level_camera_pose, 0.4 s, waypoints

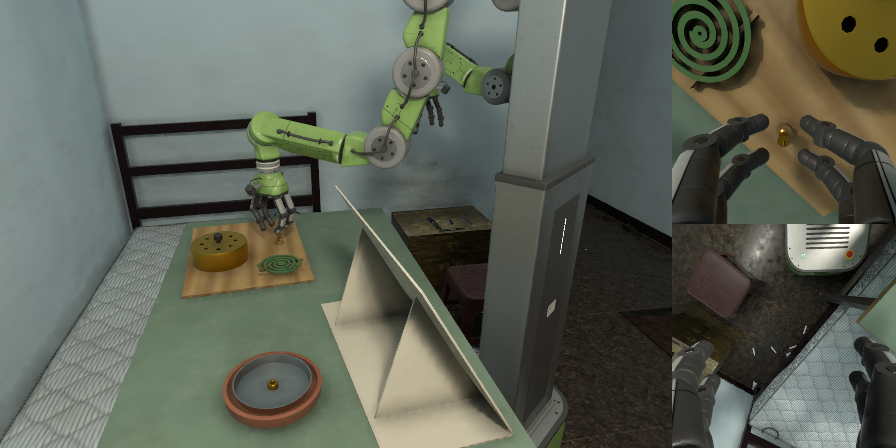R 280 319 1580, 0 100 0, -70 0 -71, 126, tips 18 -74 147, 18 74 147, -18 74 147, -18 -74 147. L -181 485 1166, 1 100 0, -86 1 51, 28, tips 18 22 146, 18 -22 147, -18 -22 146, -18 22 147. Base. Camera 554, -1 39 92, 100 3 0
R570580645500600500430500429126t500500500i500500500m500500500r500500500 L455621542501600500414501551028t500500500i500500500m500500500r500500500 B500500500

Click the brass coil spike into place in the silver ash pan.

L455629541500600500414500551028i500499500m500500501
